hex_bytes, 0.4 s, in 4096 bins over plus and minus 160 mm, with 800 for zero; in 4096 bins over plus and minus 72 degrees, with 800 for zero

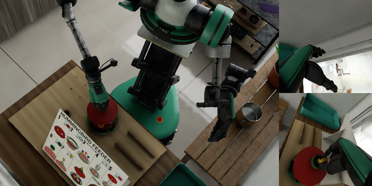R -32 1380 621, -1 100 1, 42 1 -91, 8, tips 15 30 125, 15 63 126, 6 44 75, -10 40 66, -22 39 59. L 314 955 379, -87 -11 -48, -43 -31 85, 96, tips 15 12 123, 21 -106 124, 4 -106 125, -13 -107 122, -28 -104 102. Base. Camera 1628, 9 89 44, 100 -10 0

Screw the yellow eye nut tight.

7FE7FD8017FC804BEEF4F80081C7F48057EA7F8800800800800800800800800800800800800800800800000800800800800800800800800800800800800800800800800800800
